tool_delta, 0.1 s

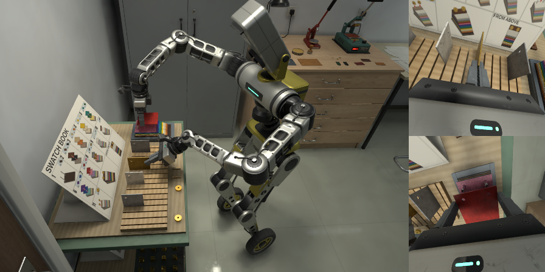R -245 798 1049, 1 100 0, -8 0 100, 89. L -188 836 804, -82 57 -7, -9 0 100, 2. Base. Camera 915, 3 65 76, 100 -5 0

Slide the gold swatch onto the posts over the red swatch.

R512500503500500500486 L502500498500500500498 B500500500
